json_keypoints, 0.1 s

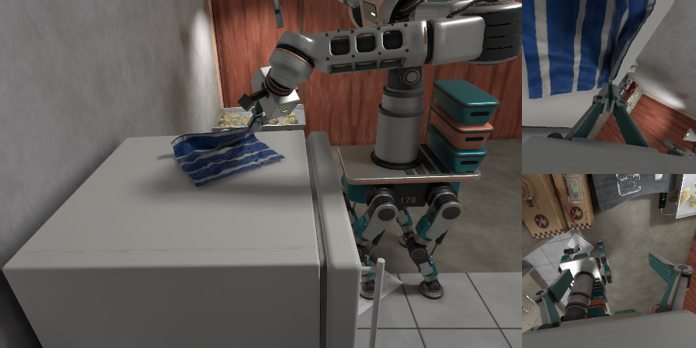R 467 -300 1048, -15 0 -99, 0 -100 0, 144. L 530 488 911, 39 -58 -71, 39 -60 70, 2. Camera 441 1355 1238, 8 -88 -47, -100 -6 -7
{"right": {"points": [485.7, -299.5, 1166.4, 467.2, -217.7, 1047.7, 467.4, -381.6, 1047.8]}, "left": {"points": [483.5, 557.9, 997.2, 534.2, 481.2, 919.2, 525.4, 494.6, 903.6]}}

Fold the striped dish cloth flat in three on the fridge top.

{"right": {"points": [485.8, -299.4, 1166.3, 467.3, -217.6, 1047.6, 467.6, -381.6, 1047.9]}, "left": {"points": [473.8, 573.2, 965.5, 525.2, 495.5, 889.0, 515.7, 510.0, 871.8]}}
